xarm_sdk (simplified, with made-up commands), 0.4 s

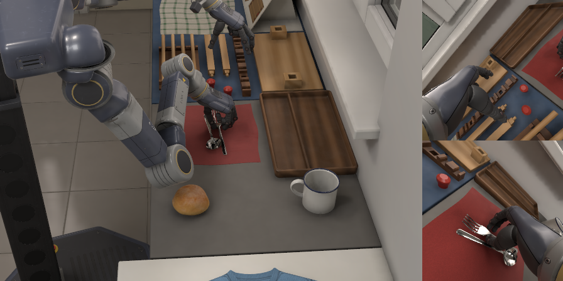R 459 -2 19, 0 0 -100, 98 -22 0, 14, tips 15 32 125, 24 61 125, 7 61 125, -10 40 66, -22 39 59. L 569 205 134, -1 0 -100, -86 52 0, 96, tips 15 12 123, 24 -105 124, 6 -106 125, -10 -40 67, -21 -39 60. Base. Camera -55 -1379 1155, 26 73 -63, 94 -34 0
right.set_servo_cartesian([458.8, -2.2, 19.0, -180.0, 0.2, 77.6])
right.set_gripper_position(126)
right.move_thumb(14.8, 31.8, 124.6)
right.move_index(23.9, 60.9, 125.4)
right.move_middle(6.6, 61.2, 125.3)
right.move_ring(-9.6, 40.1, 65.6)
right.move_little(-21.7, 39.3, 59.1)
left.set_servo_cartesian([569.4, 205.2, 134.2, 179.8, -0.2, -121.2])
left.set_gripper_position(850)
left.move_thumb(15.1, 12.1, 123.0)
left.move_index(23.9, -105.1, 124.4)
left.move_middle(6.0, -106.0, 125.3)
left.move_ring(-10.2, -40.2, 66.6)
left.move_little(-21.4, -39.1, 59.6)
base.move(0.0, 0.0, 0.0)

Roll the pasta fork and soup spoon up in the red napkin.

right.set_servo_cartesian([462.7, -20.5, 47.5, -180.0, 0.2, 79.3])
right.set_gripper_position(342)
right.move_thumb(14.8, 19.9, 124.6)
right.move_index(23.9, 73.2, 125.4)
right.move_middle(6.6, 73.5, 125.3)
right.move_ring(-9.6, 40.0, 65.6)
right.move_little(-21.4, 39.2, 58.4)
left.set_servo_cartesian([563.0, 159.6, 105.5, 180.0, -0.2, -121.2])
left.set_gripper_position(564)
left.move_thumb(15.1, -9.2, 124.3)
left.move_index(23.8, -81.8, 125.5)
left.move_middle(5.9, -85.4, 125.3)
left.move_ring(-10.2, -40.3, 66.3)
left.move_little(-20.8, -39.3, 59.4)
